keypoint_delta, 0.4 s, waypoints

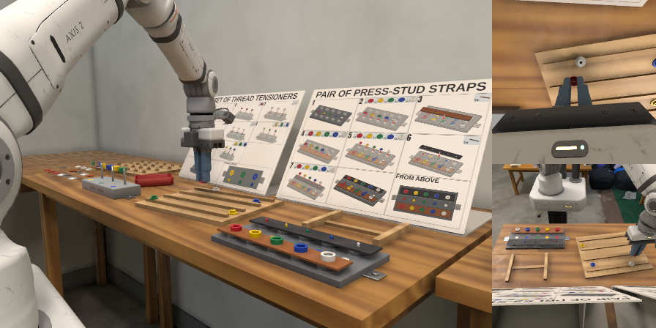R -109 159 950, 0 100 0, 74 0 -67, 10. Camera 212, 0 13 99, 100 2 0

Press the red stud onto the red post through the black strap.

R571468356509501494493501506
